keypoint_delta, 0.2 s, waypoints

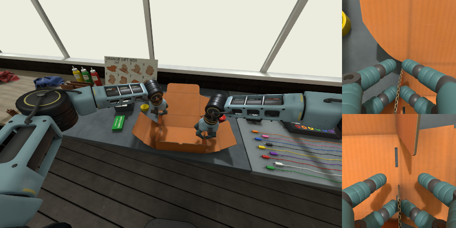R 171 479 358, 3 99 17, 99 -1 -12, 37, tips 19 -23 131, 19 31 131, -19 7 128, -19 -7 128. L -63 448 503, 5 90 44, 99 0 -10, 6, tips 19 11 131, 19 -11 131, -19 -7 128, -19 7 128. Base. Head 6 43. Camera 534, 0 68 73, 100 0 0

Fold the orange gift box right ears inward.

R500500500495501501504501500t500500500i500500500m500488494r500512494 L499500482503494512494494512t500500500i500500500m500513493r500488493 B500500500
